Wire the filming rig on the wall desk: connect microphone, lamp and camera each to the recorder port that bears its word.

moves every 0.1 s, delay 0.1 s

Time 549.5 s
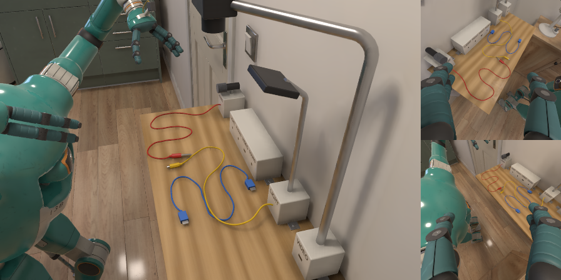C537 R426583375527564572594499465126t500425646i512574647m488574647e379599290 L462610503545567441429487431126t500575645i512426647m488426647e391623567

hold
R499497500 L499496500
R498489500500500499500e498489501 L499488500500500499500e510499500
R497479501e495479501 L498479500e514494499
R498474501500500499500e492472502 L499474500500500499500e512486499
R500477500e491472502 L499476501e509483499
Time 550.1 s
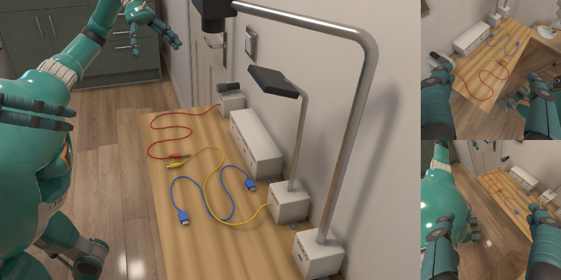C537 R425576375528564572594498465126t500425646i512574647m488574647e378594290 L461603503546566441429487431126t500575645i512426647m488426647e395622567

R501481500e491475501 L501481501e505483499
R503490500500500501500e495483499 L502491500500500501500e503489499
R504499499 L503501500500500502500e504498499
R503503499500500501500
L500501500
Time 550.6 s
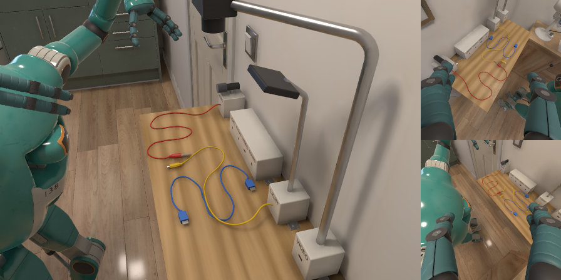C537 R427571375527564572594499465126t500425646i512574647m488574647e375584291 L462598503545567441429486431126t500575645i512426647m488426647e398616567

hold
hold
hold
hold
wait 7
Le504502499
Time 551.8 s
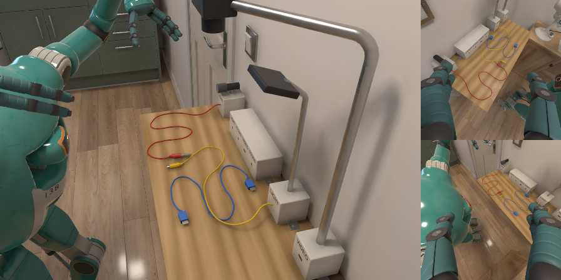C537 R426570375527564572594499465126t500425646i512574647m488574647e375584291 L462597503545567441429486431126t500575645i512426647m488426647e398616567

Le510508498
Le516510496
Le519513495
Le520512494
Le519511494
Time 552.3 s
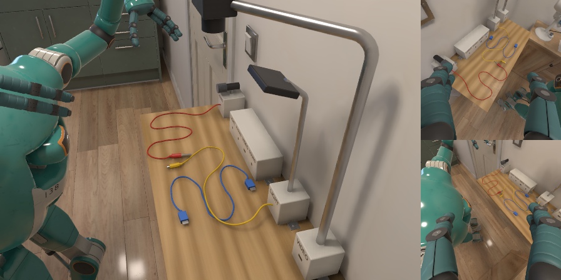C537 R426570375527564572594499465126t500425646i512574647m488574647e375584291 L462597503545567441429486431126t500575645i512426647m488426647e404620565

Le520511493
Le523511491
L500499501e524512490
Le524510489
L500500500500499500500e524509488
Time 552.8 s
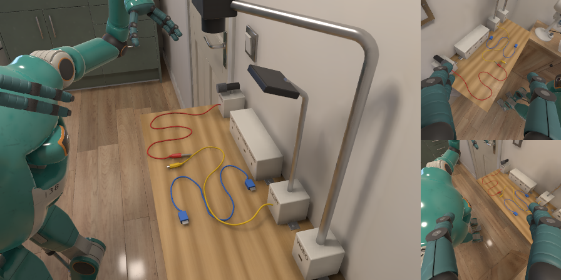C537 R426570375527564572594499465126t500425646i512574647m488574647e375584291 L462597503545567441429486431126t500575645i512426647m488426647e416626561

Le520507489
hold
hold
hold
hold
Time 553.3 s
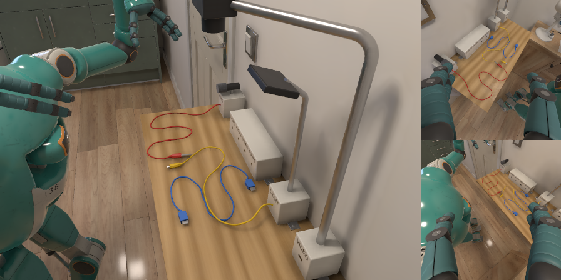C537 R426570375527564572594499465126t500425646i512574647m488574647e375584291 L462598503545567441429486430126t500575645i512426647m488426647e424629557

L504502490504504496500t500495500i500505500m500505500e498496502
L510506479508508492500t500488500i500512500m500512500e494491505
L514510471512511488500t500488500i500512500m500512500e489485508
L515512468515515484500t500490500i500511500m500511500e494485505
L516513466518518481500t500493500i500511500m500511500e506488499
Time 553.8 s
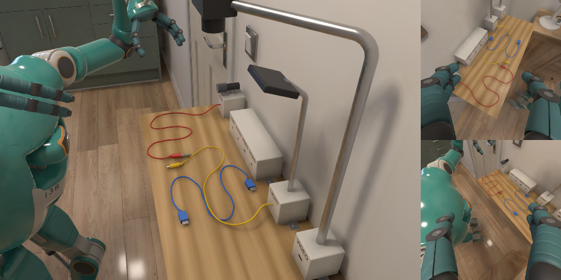C537 R426570375527564572594499465126t500425646i512574647m488574647e375584291 L467601492547569445419510443106t500562646i512439647m488439647e421624559

R500500500 L516514466520520480500t500494500i500511500m500511500
L516515467521522479500t500495500i500511500m500511500
L515515469522523479500t500494500i500511499m500511499
L514515470522524481500t500493499i500511494m500511494
L514514471522525482500t500492500i500512490m500512490e514480493
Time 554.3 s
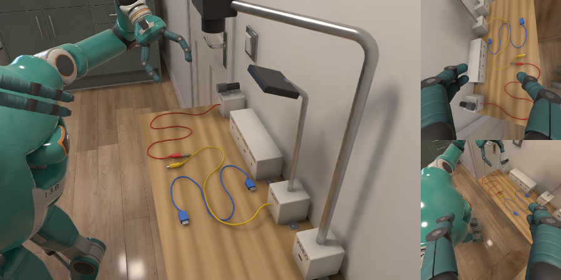C537 R426570375527564572594499465126t500425646i512574647m488574647e375584291 L475609476552571452416552486084t500555646i512454646m488454646e425617558

L515515472522525482500t500491499i500513485m500513485e519485489
L515515473523526483500t500491496i500511489m500511489e524490486
L514515473523527485500t500491492i500510493m500510493e530497481
L514515473523527486500t500491489i500508498m500508498
L515516475523528488500t500488487
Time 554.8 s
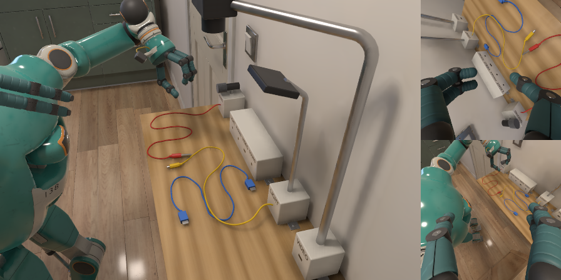C537 R426570375527564572594499465126t500425646i512574647m488574647e375584291 L483617461551574457444567548051t500541640i512472631m488472631e437610551

L515516476523529489500t500490491
L514516476523529490500t500492495
L514516476524530491500t500494499
R500500500 L515516477523530492500t500505504i500501500m500501500
L516516477522531494500t500497500
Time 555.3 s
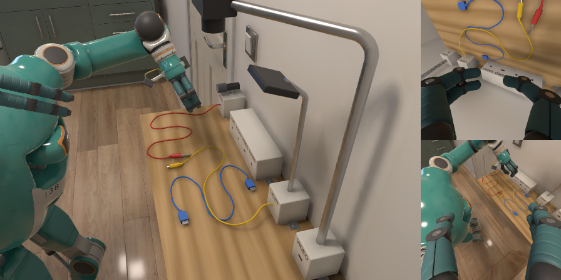C537 R426570375527564572594499465126t500425646i512574647m488574647e375584291 L490626448544582464495542591034t500527630i512476631m488476631e453612536

L516516477522532496500
L516517478521533497500
L516517479520533499500i500499500m500499500
L517517479520534500500
L518517479518534502500
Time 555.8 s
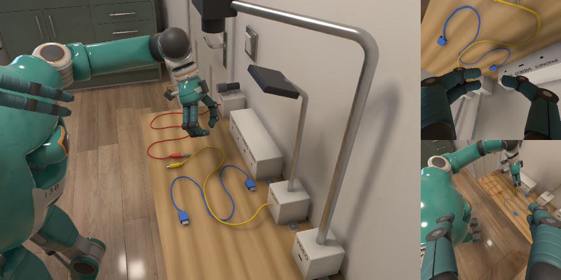C537 R426570375527564572594499465126t500425646i512574647m488574647e375584291 L500636435528593478559502581031t500525629i512477631m488477631e466611515

L519518480517534503500
L520519481516535505500
L521520482515535506500
L523521483513533507500
L526523484511531508500
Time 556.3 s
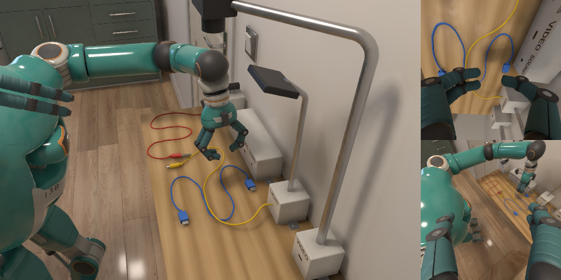C537 R426570375527564572594499465126t500425646i512574647m488574647e375584291 L510647425508600494596494529032t500525629i512476631m488476631e472609492

L529523488507524506500
L531523493504515503500
L527518500502506500500
L521513503
L512507503
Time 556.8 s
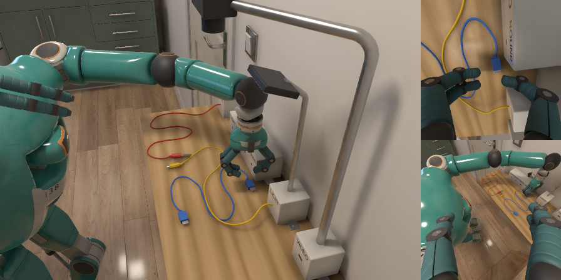C537 R426570375527564572594499465126t500425646i512574647m488574647e375584291 L523657422500600501600500504032t500525629i512476631m488476631e471609475

hold
L501500501
hold
L500501501
L500505502
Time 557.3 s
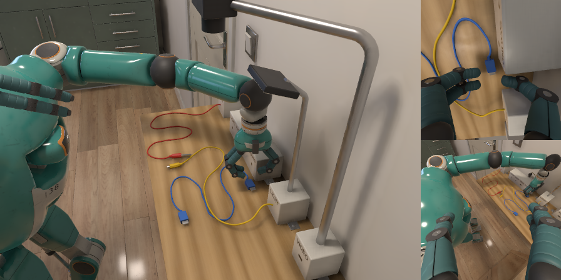C537 R426570375527564572594499465126t500425646i512574647m488574647e375584291 L525658422501600501600499504032t500525629i512476631m488476631e471609474

L500509504
L499515505499499501500
L499520505
L500522503
L500521502
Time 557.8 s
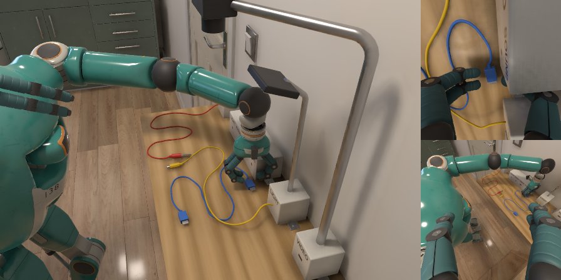C537 R426570375527564572594499465126t500425646i512574647m488574647e375584291 L525666424500600500600500505032t500525629i512476631m488476631e471613476

L499515501
L500509500
hold
Li500500501
Lm500500501
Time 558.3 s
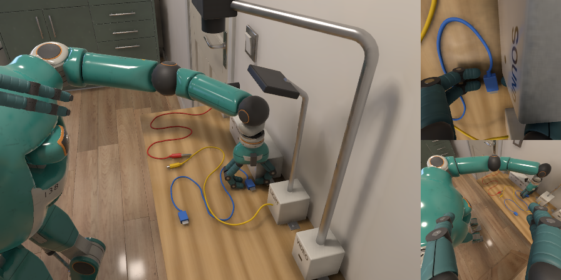C537 R426570375527564572594499465126t500425646i512574647m488574647e375584291 L524671424500600499600500505031t500525629i512476630m488476630e471617477

hold
Lt500496500i500504501m500504501
L500503500t500495500
L500502500i500504501m500504501
Lt500497500i500504500m500505500
Lt500498500i500504500
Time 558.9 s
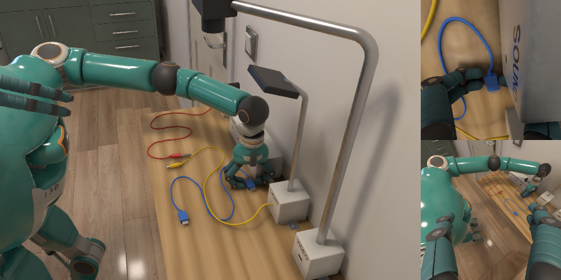C537 R426570375527564572594499465126t500425646i512574647m488574647e375584291 L524671424500600499600500505023t500521629i512480630m488480630e471617477

Lt500498500i500504500m500505500
Lt500497501i500504501m500504501
Li500504501m500504501
Lt500496501i500504501m500504501
Lt500502500i500505500m500499500
Li500505500m500499500
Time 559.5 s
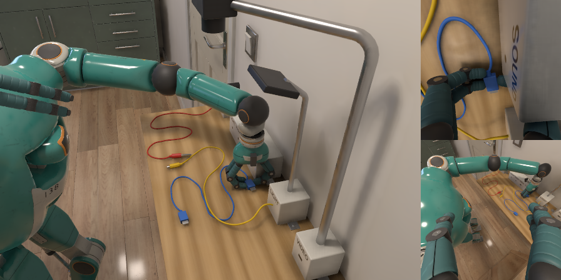C537 R426570375527564572594499465126t500425646i512574647m488574647e375584291 L524670424500600499600500505015t500518630i512485631m488485631e471617477

L501502500t500498499i500501499m500502499
L501500497t500495498i500501499m500504499
L501498493t500492497i500502499m500506498
L500499491t500494497i500503498m500505498
L500500492t500495498
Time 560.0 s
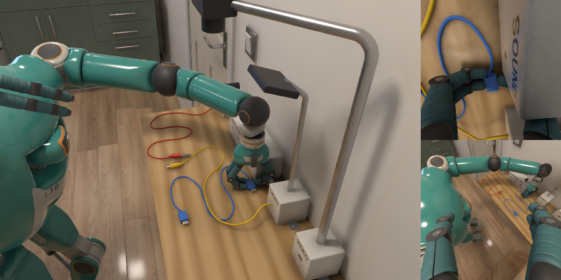C537 R426570375527564572594499465126t500425646i512574647m488574647e375584291 L525670423500600500600500505014t500517629i512487630m488486631e471616475

L500501495
Li500503499
hold
hold
Lt500496498i500502499m500504498
Lt500501499i500497500m500498499
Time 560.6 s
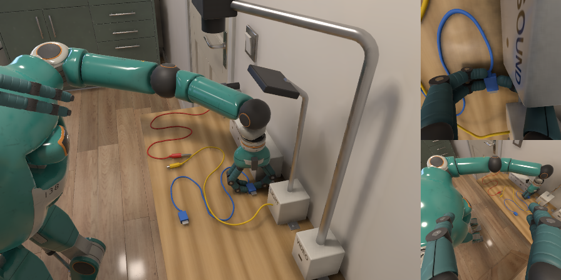C537 R426570375527564572594499465126t500425646i512574647m488574647e375584291 L525670421500600500600500505014t500517630i512487630m488486631e471616473

Lt500506501i500491501m500493500
Lt500508501i500490500m500491500
Lt500506500i500491500m500492500
Li500496500
Lm500498500
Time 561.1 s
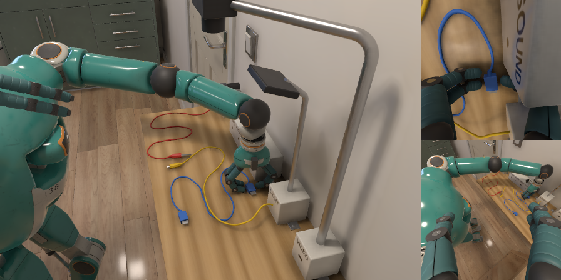C537 R426570375527564572594499465126t500425646i512574647m488574647e375584291 L525670421500600500600500505029t500524630i512477630m488477630e471616473

hold
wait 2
L500500500500496500500
L500500500500490500500
L500501500500486500500
L500503500500485500500
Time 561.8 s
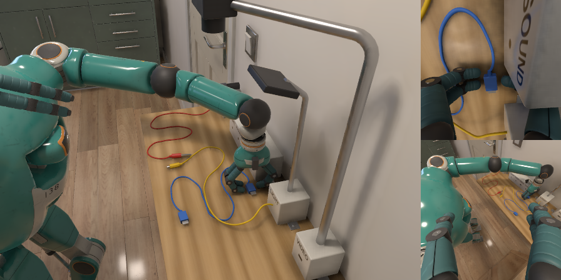C537 R426570375527564572594499465126t500425646i512574647m488574647e375584291 L525670421500600500599500512031t500525629i512477631m488476630e471616473

L500504500500488500500
hold
hold
Li500498501m500500501
hold
L501503500500500500500t500494500i500504501m500504501
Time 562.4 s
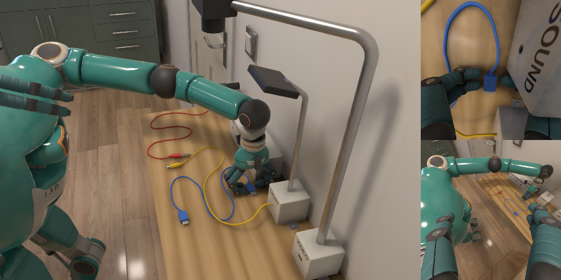C537 R426570375527564572594499465126t500425646i512574647m488574647e375584291 L525671421500600500596500528030t500525629i512478630m488477630e471616473

L501502499
Lm500504501
Li500504500m500505500
Lt500498500i500504500m500505500
Li500504500
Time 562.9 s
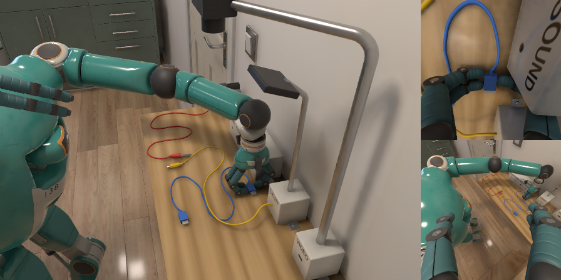C537 R426570375527564572594499465126t500425646i512574647m488574647e375584291 L525671420500600500596500528020t500519629i512482630m488482630e471616472

Lt500497501i500504501m500504501
Lt500501500i500499500m500500501
Lt500499499i500501500m500501500
Lt500497497i500503498m500503498
Lt500494497i500504498m500504498
L494499499t500490494i500508496m500509496e501497506
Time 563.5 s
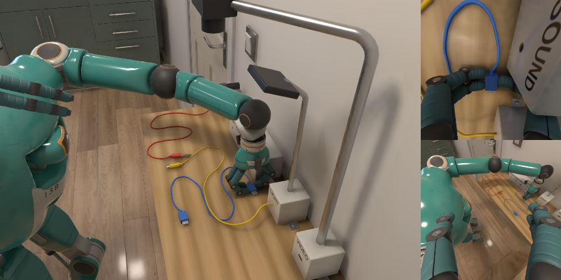C537 R426570375527564572594499465126t500425646i512574647m488574647e375584291 L525671420500600500596500528016t500518629i512485630m488484630e471616472

L484493496t500484490i500513493m500514493
L473486496500500500500t500481488i500516491m500516491
L463481498t500480488i500517491m500517491
L462479503500492500500t500480487
L467482510500479501500i500518490
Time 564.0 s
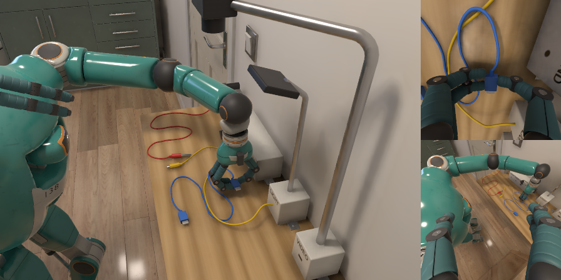C537 R426570375527564572594499465126t500425646i512574647m488574647e375584291 L512664419501600500596499529014t500516629i512485630m488485630e471616481

L475486516499470501500m500518490
L484490519499465501500e499492526
L490494520500462501500e498488526
L494496521500461501500
L498499521499461501500
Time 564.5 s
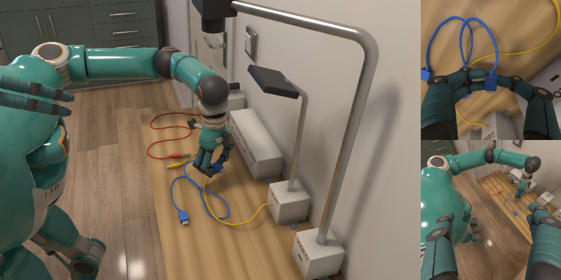C537 R426570375527564572594499465126t500425646i512574647m488574647e375584291 L502658429501600500562499578014t500516629i512485630m488485630e471613495

L502500522499461501500
L505502522500462501500
L509503523500463500500
L513507523500467500500
L518509521500474500500
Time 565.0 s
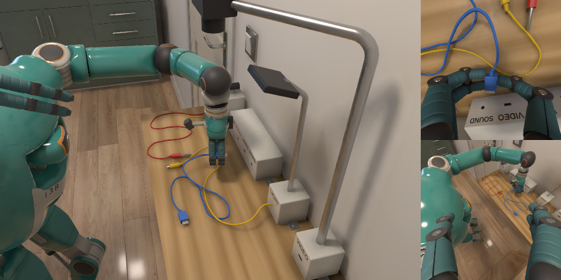C537 R426570375527564572594499465126t500425646i512574647m488574647e375584291 L504659441501600500496500600014t500516629i512485630m488485630e469615505

L520510516500483500500
L519509511500493500500
L514507506
hold
L501501500
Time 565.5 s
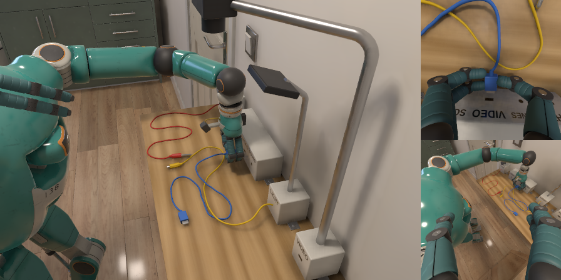C537 R426570375527564572594499465126t500425646i512574647m488574647e375584291 L513664447500600500475500597014t500516629i512485630m488485630e468617507

hold
hold
L503500501500501500500
L506499501500502500500
L507499501
L507500501
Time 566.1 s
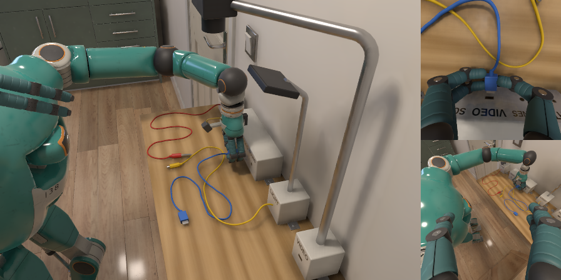C537 R426570375527564572594499465126t500425646i512574647m488574647e375584291 L514664448500600500477500597014t500516629i512485630m488485630e468617506

L506500502
L505500501
L503500501
hold
hold
